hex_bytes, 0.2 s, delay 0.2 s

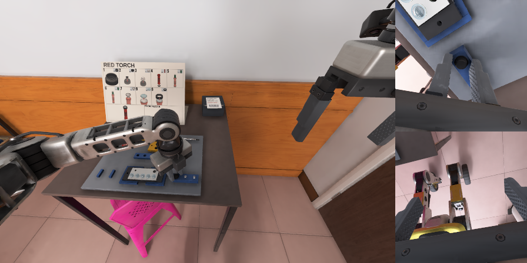R 221 147 163, 0 100 0, 100 0 -6, 110. L -73 416 262, 0 100 0, 75 0 67, 25. Base. Camera 460, 0 66 75, 100 0 0

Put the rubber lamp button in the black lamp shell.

800800800800800800000800800800800800800EC2800800800
